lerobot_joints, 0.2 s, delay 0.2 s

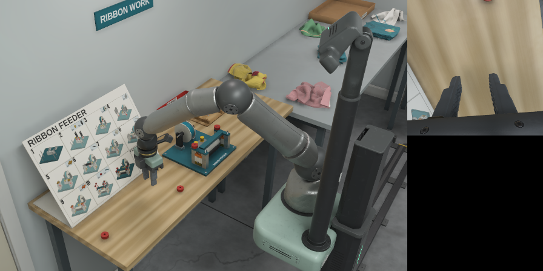R joints -48 40 -31 96 25 51 110, 533 239 103, 0 -1 -100, -98 22 0, 35. Torso joints 557. Base. Camera -327 1136 1174, 47 -67 -58, -81 -58 1
{"j1.pos": -48.1, "j2.pos": 40.4, "j3.pos": -31.1, "j4.pos": 95.6, "j5.pos": 25.0, "j6.pos": 51.2, "j7.pos": 109.7, "grip.pos": 32, "t1.pos": 557.3, "forward.pos": 0.0, "left.pos": 0.0, "turn_left.pos": 0.0}

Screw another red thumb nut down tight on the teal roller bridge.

{"j1.pos": -47.7, "j2.pos": 47.0, "j3.pos": -19.8, "j4.pos": 82.0, "j5.pos": 17.9, "j6.pos": 53.9, "j7.pos": 83.6, "grip.pos": 35, "t1.pos": 557.7, "forward.pos": 0.0, "left.pos": -0.1, "turn_left.pos": 0.0}
